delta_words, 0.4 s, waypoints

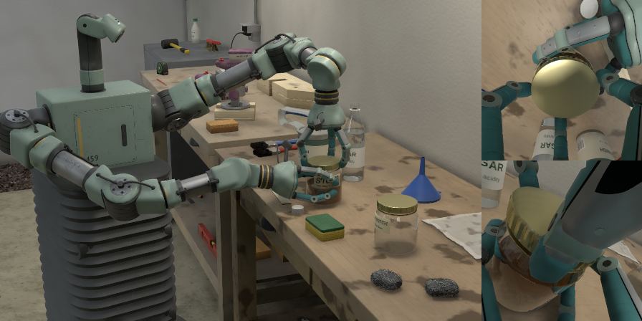R 210 611 1701, 98 17 12, 12 0 -99, 69, tips 0 -81 145, 11 20 150, -13 21 151. L 205 557 1732, 1 100 0, -99 1 -17, 76, tips 0 55 147, 30 -32 145, -33 -21 146. Camera 664, -1 30 95, 100 2 0

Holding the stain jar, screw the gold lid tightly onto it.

R down 1 away 4 ccw 2 close 15t500531506i491478493m510478493 L left 3 near 1 cw 2 open 2t500502500i501499500m498499500
